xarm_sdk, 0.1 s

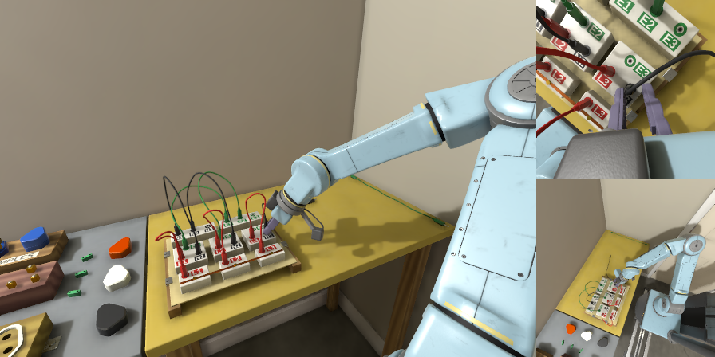R 467 11 65, 36 43 -83, 77 -64 0, 22. Camera 0 198 426, 84 -35 -41, -39 -92 -4
arm.set_servo_cartesian([466.9, 11.5, 64.7, -179.9, -34.1, 50.3])
arm.set_gripper_position(254)

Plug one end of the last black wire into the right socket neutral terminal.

arm.set_servo_cartesian([466.0, 11.3, 65.0, -179.9, -34.0, 50.3])
arm.set_gripper_position(268)
